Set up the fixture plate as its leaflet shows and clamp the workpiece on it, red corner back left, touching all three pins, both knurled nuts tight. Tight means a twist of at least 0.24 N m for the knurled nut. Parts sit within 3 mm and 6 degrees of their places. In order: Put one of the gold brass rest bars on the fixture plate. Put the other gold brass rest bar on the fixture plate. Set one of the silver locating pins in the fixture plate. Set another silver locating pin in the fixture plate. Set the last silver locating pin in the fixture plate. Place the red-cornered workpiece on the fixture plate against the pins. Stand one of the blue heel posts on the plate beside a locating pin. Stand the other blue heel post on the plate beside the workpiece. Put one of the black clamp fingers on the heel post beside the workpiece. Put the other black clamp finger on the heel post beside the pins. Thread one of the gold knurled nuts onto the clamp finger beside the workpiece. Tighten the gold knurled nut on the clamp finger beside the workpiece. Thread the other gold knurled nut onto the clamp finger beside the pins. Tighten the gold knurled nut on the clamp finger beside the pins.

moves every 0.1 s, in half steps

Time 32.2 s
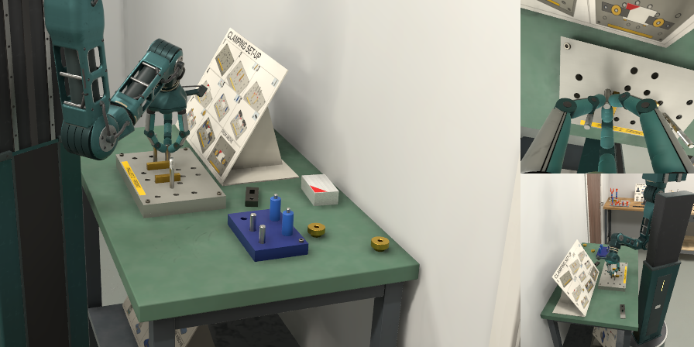C522 R448674716500600502506502400006t500488651i510506650m491505650e419641644

R500514500
R500526500t500514492i483490489m516491490
R500520500t500505498i494496497m506497497
Rt500499500i501500500m499500500
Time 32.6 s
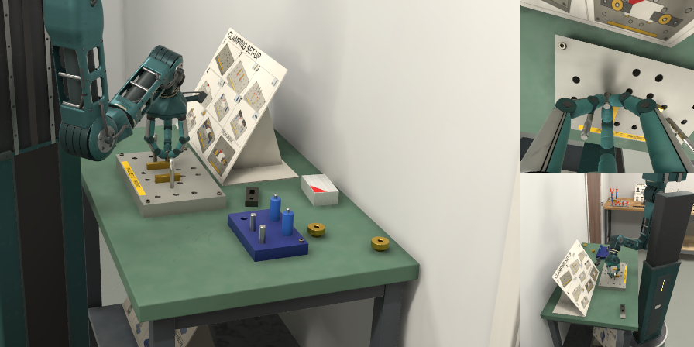C522 R448677716500600502506502400007t500488651i510506651m490505651e418641643

Rt500499500
Rt500498500i501501500m499501500
Ri501501500m499501500
hold
Rt500499499
R499496498
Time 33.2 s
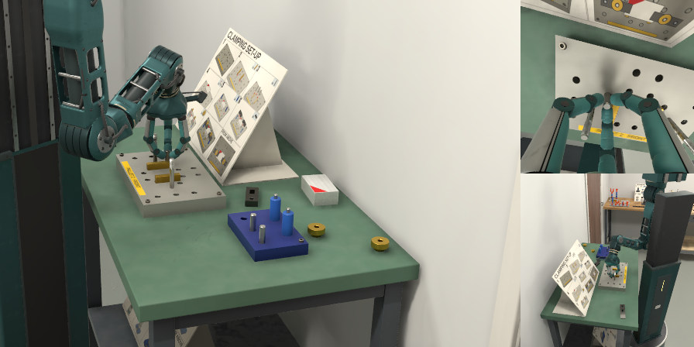C522 R448677716500600502506502400012t500485651i512507651m488507651e418641643

R501474497502502499500
R506452493502504499500t500498501i502501500m497502500
R523448466506508498500t500497501i503502501m496502501
R541458434507514495500m496502501
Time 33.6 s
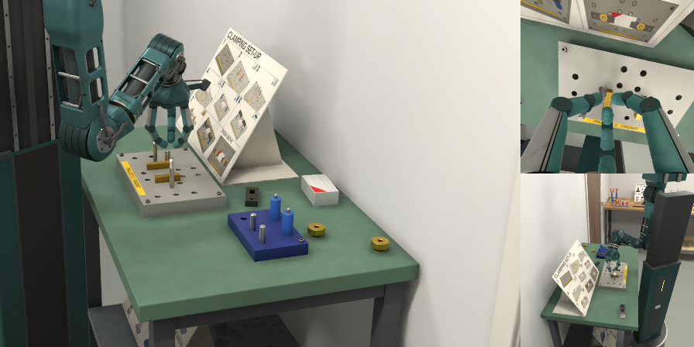C522 R452668711502600505501505400017t500483652i514508651m486508651e418641643

R551474415508516494500t500498501i503502501m497502501
R555488409508516492500
R556496408507516491500
R555498411505518491500
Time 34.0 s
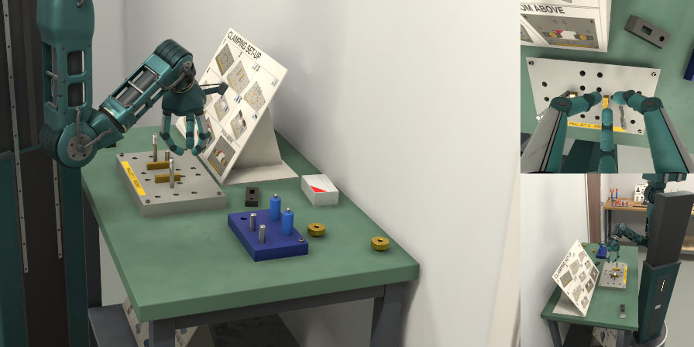C522 R464665692509599511490512401021t500481652i517510652m484509652e411641635

R555500411502518490500
R557502410499516492500
R560502411496516495500
R560502411493518499500
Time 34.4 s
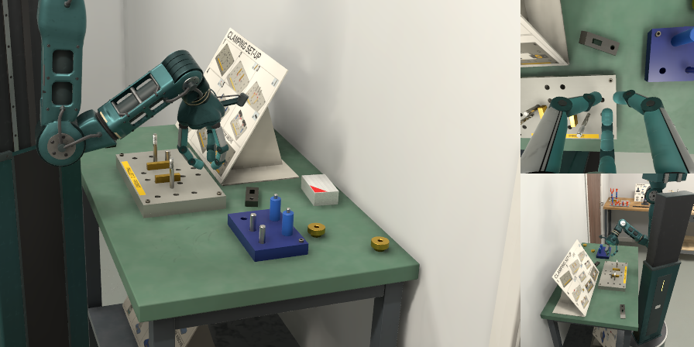C522 R476665673514599510478513403021t500481652i517510652m484509652e406641636

R560500411491518504500
R562500410491518508500
R562502410491516510500
R560504411492516512500
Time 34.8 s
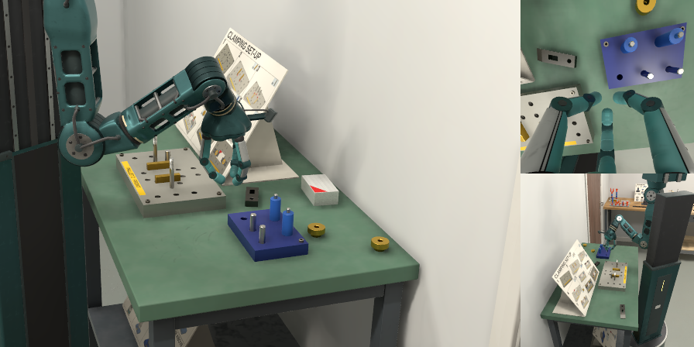C522 R488666653509600503465506406021t500481652i517510652m484509652e417642639

R558506412493516514500
R554508418495516513500
R540514441497512508500
R524520466498508505500
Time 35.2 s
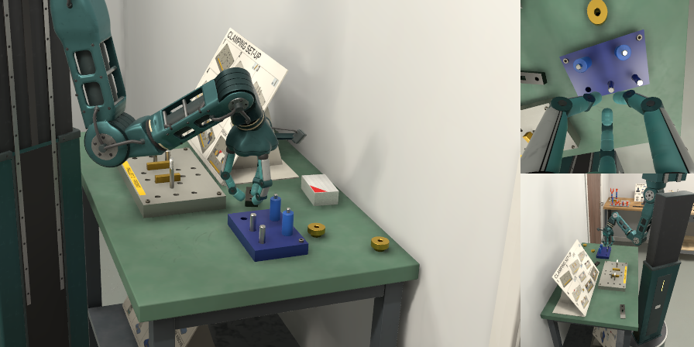C522 R498668638501600501456501410021t500481652i517510652m484509652e431640635

R509514485
hold
R500500500
hold
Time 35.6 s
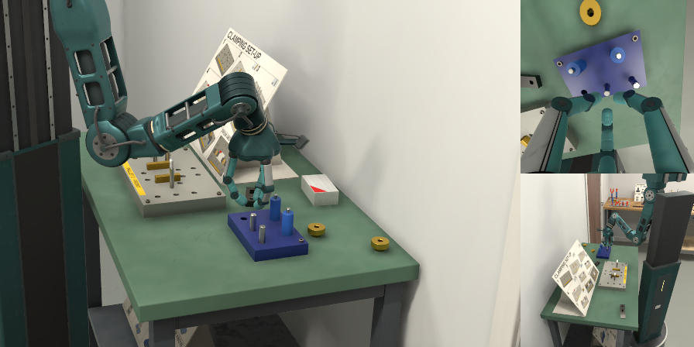C522 R499669637500600500455500411021t500481652i517510652m484509652e432640635

R502504499
R500520500
R498536501t500503500i498499500m502499500
R498540501t500505500i496498500m503498500
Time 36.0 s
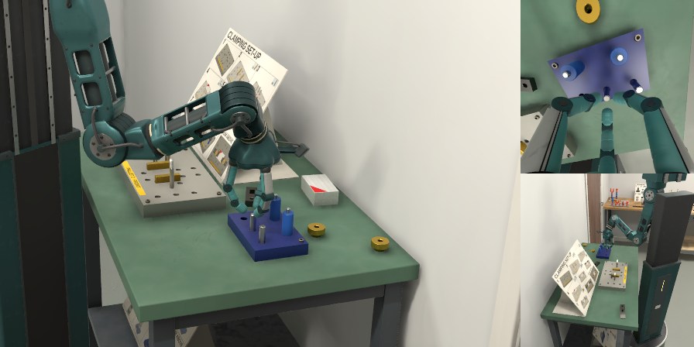C522 R499675637500600500455500411020t500482652i516509652m484509652e431640635

R501536502t500505500
R501522502i496498500m504498500
Rt500505498i494497497m506497497
Rt500501500i499499500m501499500
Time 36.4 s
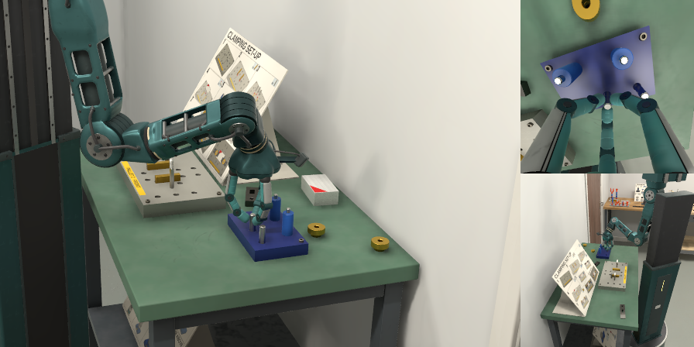C522 R499679637500600500455500411010t500487652i512507652m489507651e429640635

Rt500503498i496498498m503498498
Rt500510495i488493493m511494494
Rt500517491i479488486m520488487
Rt500519489i476486483m523486484
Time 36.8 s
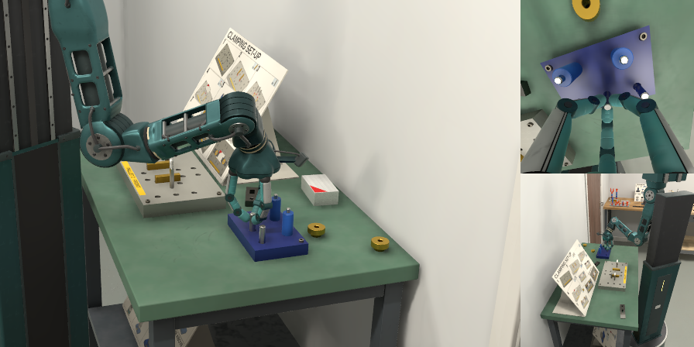C522 R499678637500600500455500411006t500489651i510506651m490506651e429640636

R500494500m523487484
R500472500
R497450503499498498500
R478446531501496487500
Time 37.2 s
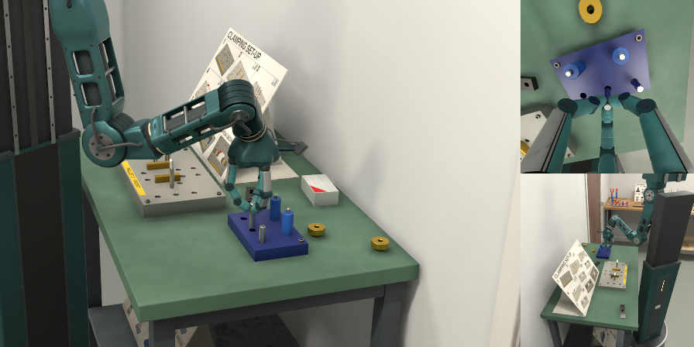C522 R498671638502600500456501410006t500489651i510506651m490506651e430640635

R458456564503494477500
R443472585505492472500
R439486591510490472500
R439494591513490475500
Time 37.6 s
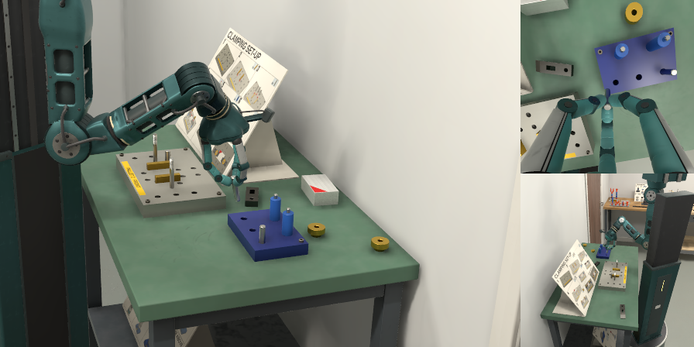C522 R487666657522597505463514408006t500489651i510506651m490506651e411641639

R443498590517490478500
R443500590516490487500
R443502590514490498500
R444502594509490511500
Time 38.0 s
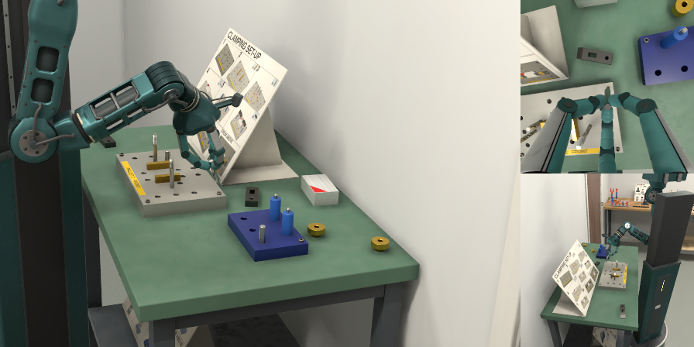C522 R474666676527595516470525408006t500489651i510506651m490506651e394639633

R447500595500490520500
R448500596491490525500
R448502596487490525500
R449506594484492524500
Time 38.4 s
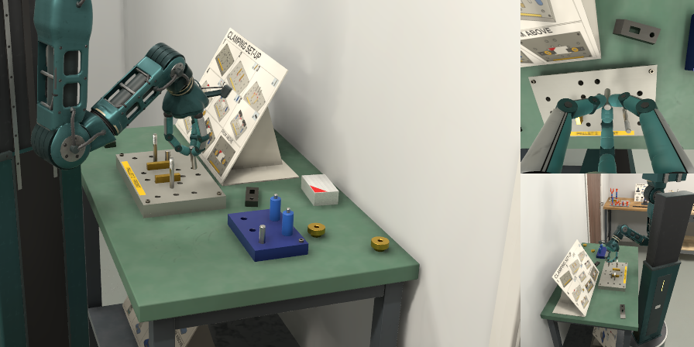C522 R463666697510599511474513404006t500489651i510506651m490506651e408641632

R450508587481492521500
R462514564484494513500
R475520539491496508500
R489514516495498504500
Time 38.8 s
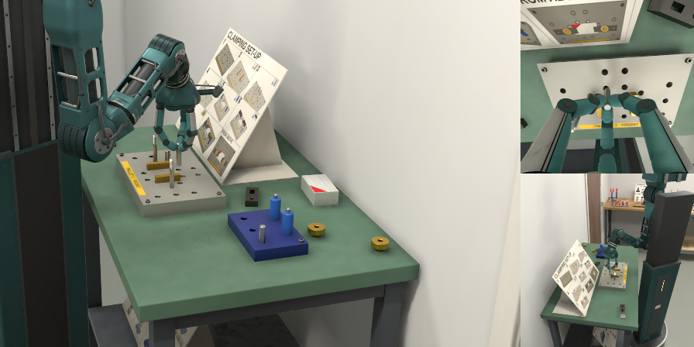C522 R455670709501600500477500403006t500489651i510506651m490506651e418641642

R497504503
hold
hold
R503504501
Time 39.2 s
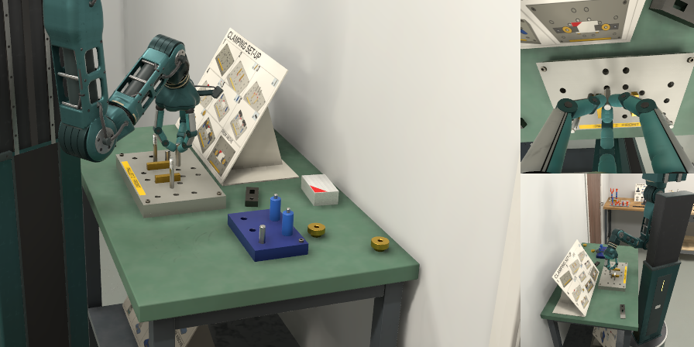C522 R455670709501600500477500403006t500489651i510506651m490506651e418641642

R503508503
R501510502
R500512500
R499512498
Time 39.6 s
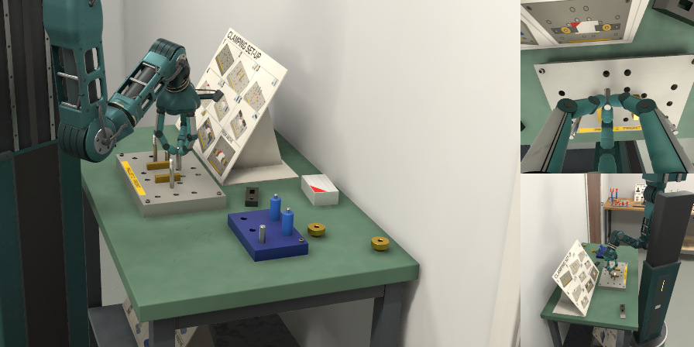C522 R455673709500600500477500403006t500489651i510506651m490506651e418641642

R499510498
R500506500
hold
hold
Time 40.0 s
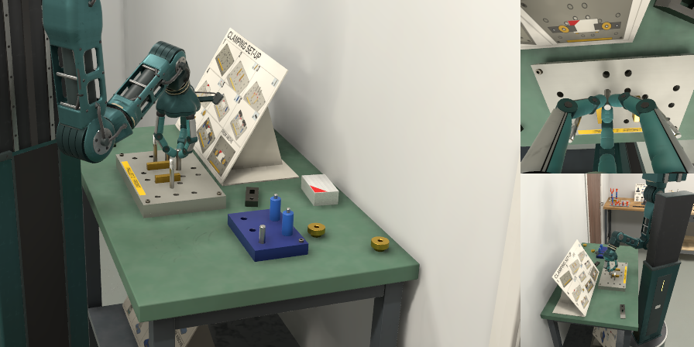C522 R455674709500600500477500403006t500489651i510506651m490506651e417642641

R500514500
R500526500t500514492i482490488m517490488
R500520500t500505498i494496497m506496497
Rt500499500i501500500m499500500
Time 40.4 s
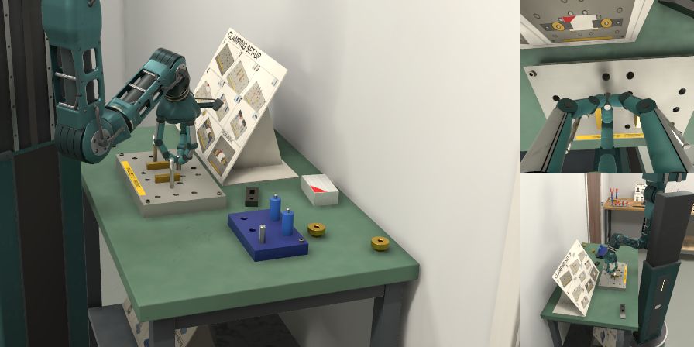C522 R455677709500600500477500403007t500489651i510506651m489506651e417642640

Rt500499500
Rt500498500i501501500m499501500
Rt500498500i502501500m498501500
Rt500498499
Ri501501499
Rt500498500i501501500
Rt500498501i502501501m499501501
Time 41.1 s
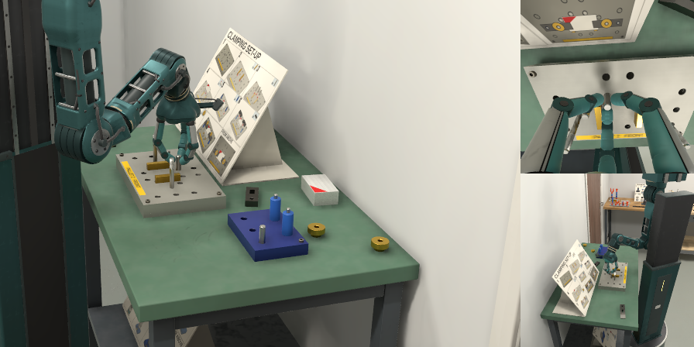C522 R455677709501600500477500403014t500485651i513508651m487508651e417642640

R500496500t500497501m498501501
R501472497t500498501i502501501
R506450489504502498500t500497501i502501501m498501501
R522448460512506493500m498501500
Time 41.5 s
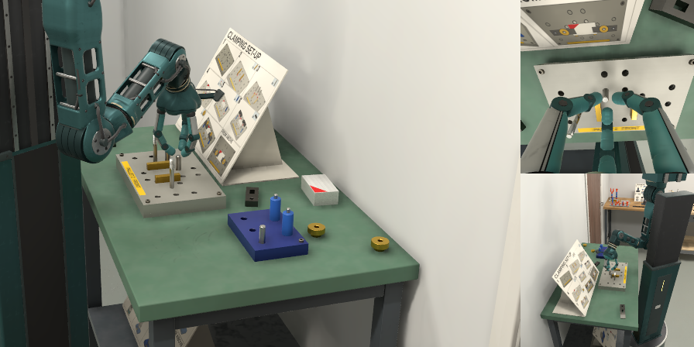C522 R457670708502600502476503403019t500482652i515509652m485509652e417642641

R538460427517510488500
R546474409519512483500
R550486403517512480500
R552496404514512477500
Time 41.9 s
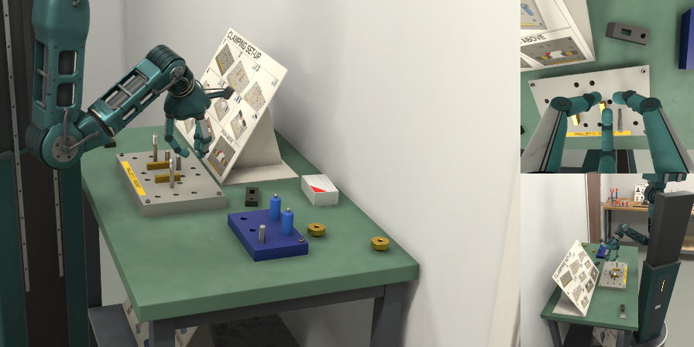C522 R467665688515598516469520407021t500481653i516509653m484509652e405641631

R553500405509512475500
R553502405501512478500
R554502407495512483500
R556502406490512491500
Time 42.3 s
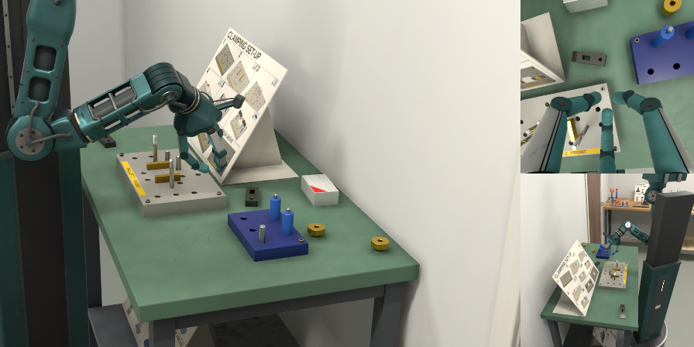C522 R479665668531594515464525410021t500481653i516509653m484510652e393639635

R557502404487514501500
R557502406486514513500
R557502406485512520500
R559500405487512525500
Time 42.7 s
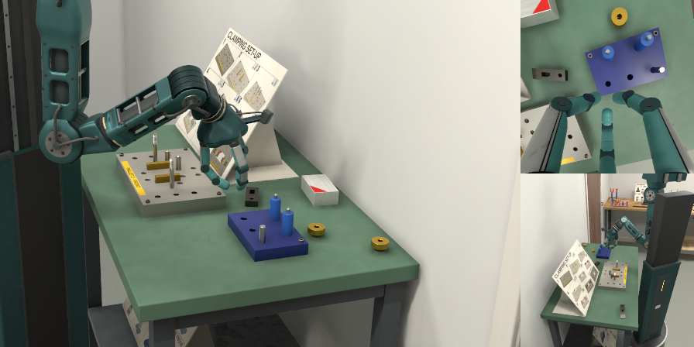C522 R491666647522597503454513412021t500481653i516509653m484510652e409641640

R559502405491512525500
R556504406496510526500
R550508413498510525500
R538514436499508518500
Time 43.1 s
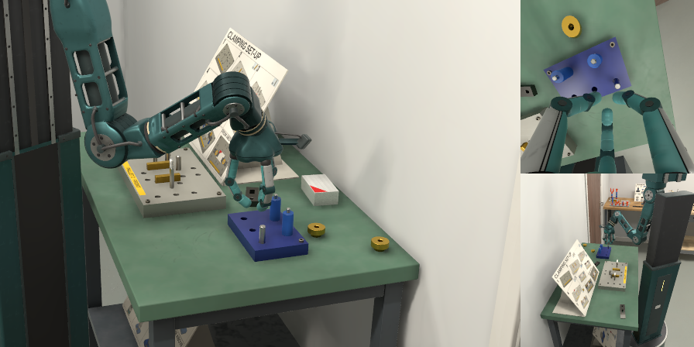C522 R502667627504600500446502416021t500481653i516509653m484510652e432640633

R523520462498506512500
R511514484
hold
R498498501500500500500
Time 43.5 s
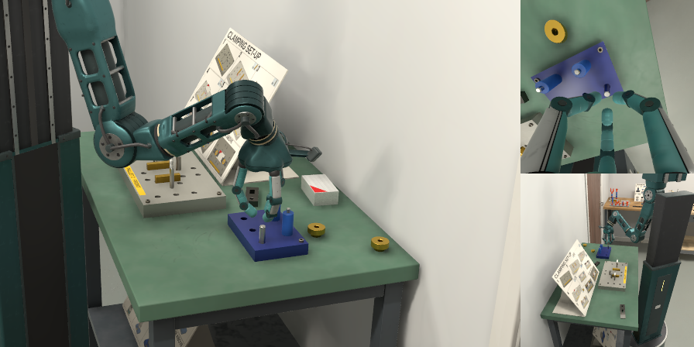C522 R504669624500600500445500417021t500481653i516509653m484510652e437638631

hold
hold
R502520499
R502538499t500503500i497498500m502499501
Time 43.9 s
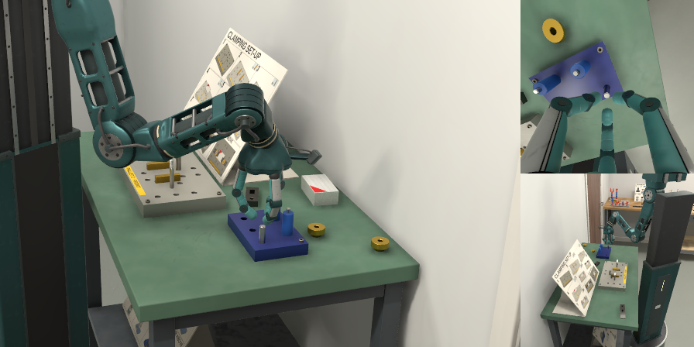C522 R504672624500600500445500417021t500481653i516509653m484510652e437639631

R500544500t500505500i496497500m503498501
R498536501t500505500m504498500
R498522501t500503499i496498498m503498498
Rt500507497i490494495m510494495
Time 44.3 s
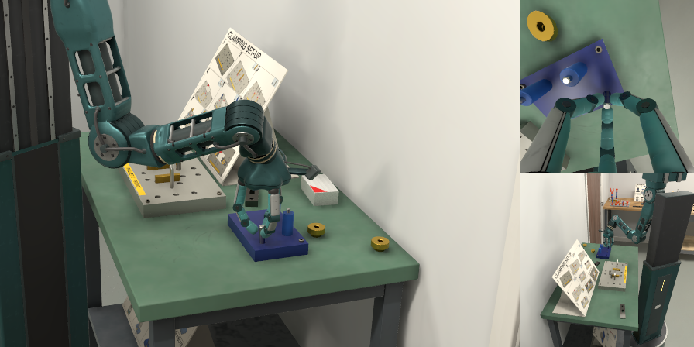C522 R503678624500600500445500417011t500486652i511507652m487507652e434639632

Rt500501499i498499499m502499499
Rt500505498i494497497m505497498
Rt500511495i487492492m513492493
Rt500518490i478487484m522487485
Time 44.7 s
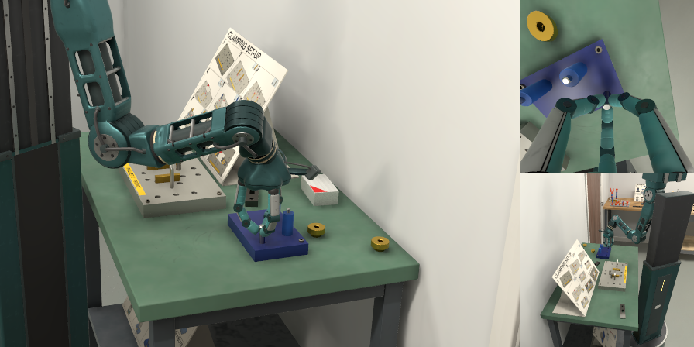C522 R503678624500600500445500417007t500488651i509505651m489506651e434639632

Rt500519489i476486483m524486483
R500494500t500519489
R500472500499500498500
R496448506500498496500i478487483
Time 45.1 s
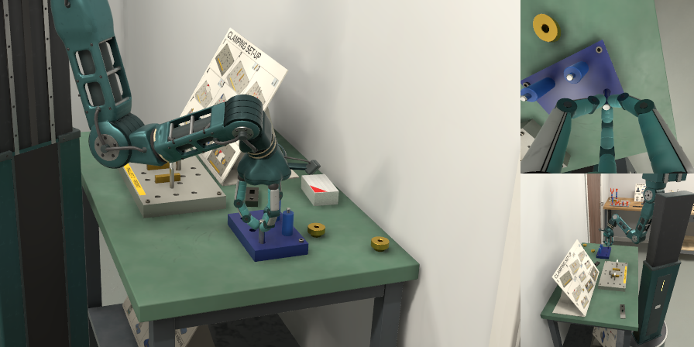C522 R503674624501600500445500417005t500488651i509505651m490506651e435639631

R478444535499494487500
R457456568499488477500
R441474591501486471500
R437488597503484471500
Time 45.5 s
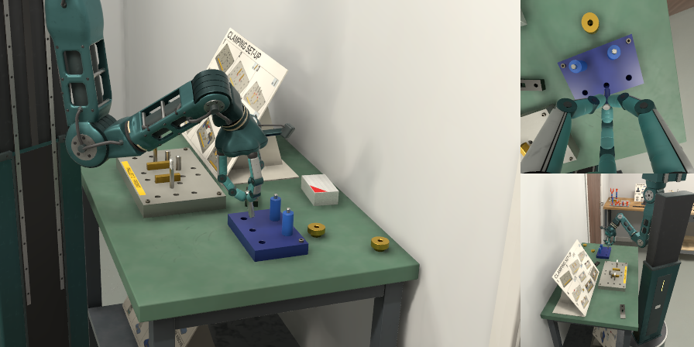C522 R495666640518598500453509412005t500488651i509505651m490506651e422641637

R437496597506484473500
R441500595511484476500
R441500595513484486500
R442500592512484497500
